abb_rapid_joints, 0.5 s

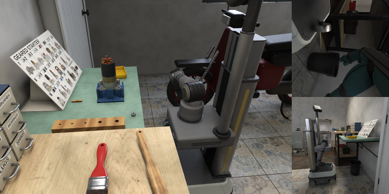R joints 81 90 -22 80 -114 -87 -53, 145 -271 386, 72 -8 -69, 26 95 16, 81, tips 13 -11 103, 20 88 105, 6 90 106. Torso joints 299. Base. Camera 406 919 1379, -8 -84 -53, -100 10 0
MoveAbsJ [80.7,90.4,-22.1,80.1,-113.8,-86.6,-52.8], vmax, fine, tool0;
g_MoveTo 80.6;
Set_thumb [12.5,-10.9,103.1];
Set_index [20.4,87.7,104.8];
Set_middle [5.6,89.7,105.7];
Set_torso [298.9];
Set_base [0.0,0.0,0.0];

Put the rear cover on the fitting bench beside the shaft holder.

MoveAbsJ [83.1,95.9,-20.0,91.9,-110.1,-80.4,-65.3], vmax, fine, tool0;
Set_thumb [12.6,-10.9,103.3];
Set_index [20.4,88.8,104.8];
Set_middle [5.5,90.0,105.7];
